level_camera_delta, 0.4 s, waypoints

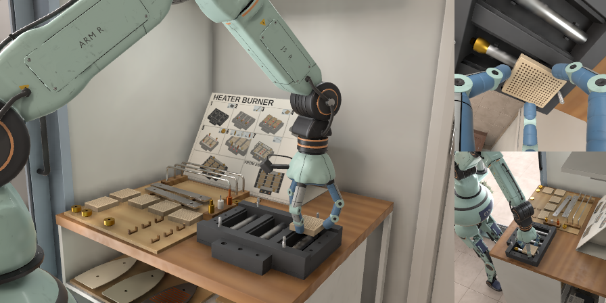R 172 341 808, 1 100 1, 59 -1 81, 58, tips 0 -35 146, 33 19 146, -33 19 146. Base. Camera 405, 0 24 97, 100 -2 0

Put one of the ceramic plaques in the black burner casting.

R500513500502499499485t500501500i487499497m513499497 B500500500
